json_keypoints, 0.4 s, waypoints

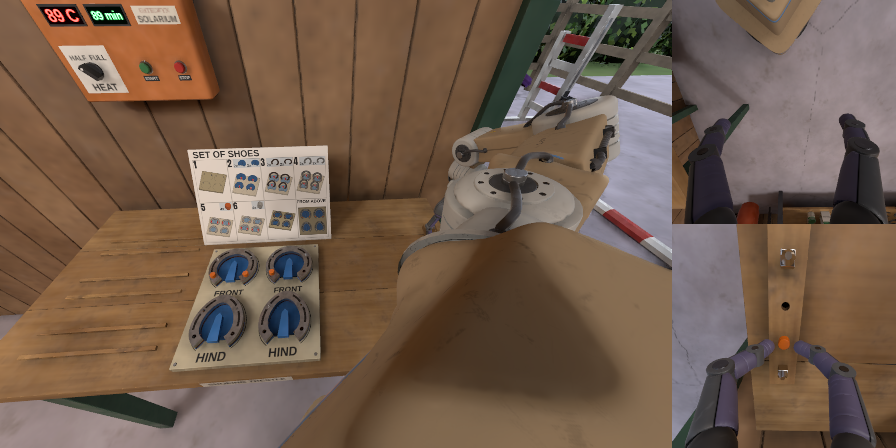R 80 -694 44, 0 1 -100, 79 61 1, 22, tips 0 -19 146, 0 19 147. L 307 313 97, 0 0 -100, -63 77 0, 126, tips 0 74 147, 0 -73 147. Base. Head -56 44. Camera 62 -70 611, 40 -60 -70, -83 -56 0
{"right": {"points": [79.3, -694.7, 163.6, 62.9, -706.8, 43.5, 96.2, -681.0, 43.7], "thumb": [0.0, -19.5, 145.8], "index": [0.0, 19.3, 146.8]}, "left": {"points": [306.2, 312.2, 217.0, 260.2, 369.1, 97.1, 352.8, 256.0, 97.0], "thumb": [0.0, 74.1, 146.5], "index": [0.0, -73.0, 146.8]}, "base": [0.0, 0.0, 0.000], "head": [-0.982, 0.772]}

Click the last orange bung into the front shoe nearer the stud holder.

{"right": {"points": [79.2, -694.9, 154.4, 62.8, -707.3, 34.3, 96.5, -681.3, 34.6], "thumb": [0.0, -19.9, 146.6], "index": [0.0, 19.7, 146.9]}, "left": {"points": [306.0, 312.8, 216.9, 260.1, 369.4, 96.9, 352.7, 256.4, 97.0], "thumb": [0.0, 74.0, 146.6], "index": [0.0, -72.6, 146.9]}, "base": [-0.1, -0.2, 0.000]}
